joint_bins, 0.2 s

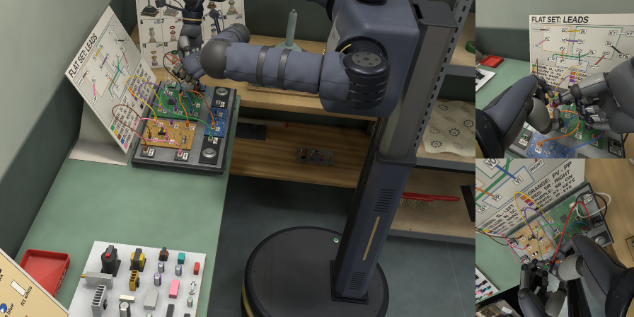R joints 63 54 -68 95 94 -77 105, 517 -185 985, -22 84 -50, 28 -44 -85, 0, tips 15 37 124, 16 54 126, 7 45 63, -10 42 56, -22 41 52. L joints 86 -9 -108 88 -137 85 -25, 512 -172 969, 27 -42 -87, -80 -59 3, 14, tips 17 -26 106, 17 -67 108, 7 -43 74, -10 -40 64, -21 -38 57. Torso joints 756. Base. Camera 308 1279 1899, 1 -76 -65, -99 -8 7

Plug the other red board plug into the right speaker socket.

129 133 129 131 126 128 122 1 128 128 128 128 128 128 128 128 128 128 128 128 128 128 128 123 133 134 135 122 135 125 37 128 128 128 128 128 128 128 128 128 128 128 129 128 128 129 128 128 128 128
